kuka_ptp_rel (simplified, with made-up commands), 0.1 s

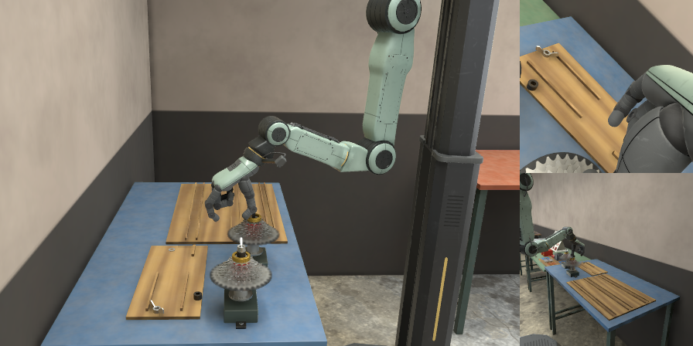R joints -27 -3 116 -3 -76 5, 491 224 161, 0 0 -100, 92 38 0, 40, tips 24 16 139, 20 96 140, 8 53 83, -14 51 73. Torso joints 790. Base. Camera 298 1452 678, 9 -95 -30, -99 -10 2

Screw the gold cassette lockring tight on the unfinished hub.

PTP_REL {A1 1.68, A2 -0.68, A3 0.76, A4 2.58, A5 -0.10, A6 -4.24}
GRIP(44.3)
SET_thumb({thumb_x 1.5, thumb_y -0.7, thumb_z 0.3})
SET_middle({middle_x 0.0, middle_y -0.4, middle_z 1.3})
SET_ring({ring_x 0.5, ring_y -0.8, ring_z 1.0})
